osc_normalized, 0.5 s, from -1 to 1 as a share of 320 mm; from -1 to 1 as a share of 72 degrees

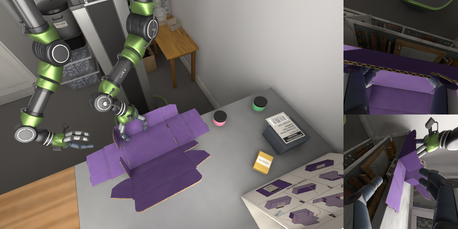R 353 -276 42, 34 91 -24, 9 22 97, 79, tips 0 -49 146, 12 47 147, -12 47 147. L 390 -63 23, 25 0 -97, -15 99 -4, 72, tips 0 45 145, 12 -44 147, -12 -44 146. Base. Camera 847 -5 753, -54 15 -83, 38 92 -8

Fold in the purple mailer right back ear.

[0.000, 0.000, 0.000, 0.000, 0.000, 0.000, -0.25, 0.000, 0.000, 0.000, 0.000, 0.000, 0.000, 0.000, 0.000, 0.000, 0.041, 0.008, 0.006, 0.000, 0.000, -0.012, -0.09, 0.000, -0.008, 0.000, 0.000, 0.008, 0.000, 0.000, 0.008, 0.000, 0.000, 0.000, 0.000]
